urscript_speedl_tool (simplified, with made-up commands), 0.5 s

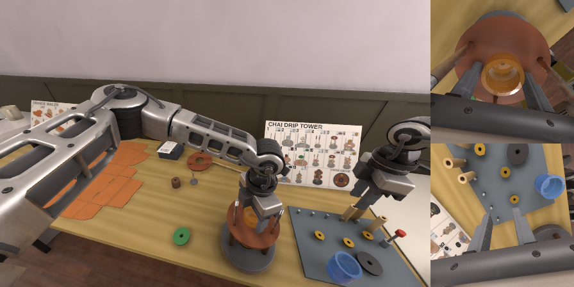R 402 348 252, 1 100 0, -39 0 -92, 33. L 105 390 228, 1 100 0, 30 -1 -95, 64. Base. Camera 550, 0 54 84, 100 0 0

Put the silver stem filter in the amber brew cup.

right: speedl(in_tool([0.000, 0.000, 0.000, 0.00, 0.00, 0.00]), a=5)
right: rq_move(180)
left: speedl(in_tool([-0.004, -0.011, -0.078, 0.00, 0.00, 0.00]), a=5)
left: rq_move(107)
set_base([0.000, 0.000, 0.000])
